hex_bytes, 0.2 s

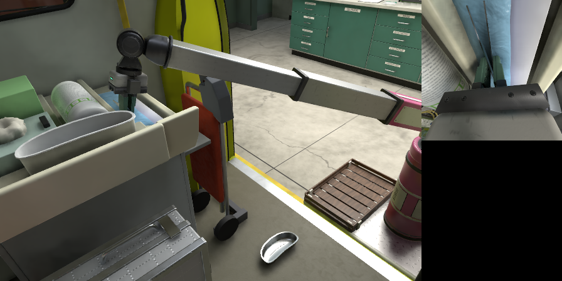R -279 403 773, -25 95 -18, 76 31 57, 10. Camera 1118, -4 57 82, 100 8 0

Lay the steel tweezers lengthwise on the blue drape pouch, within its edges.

8087E67BB800800800FEF
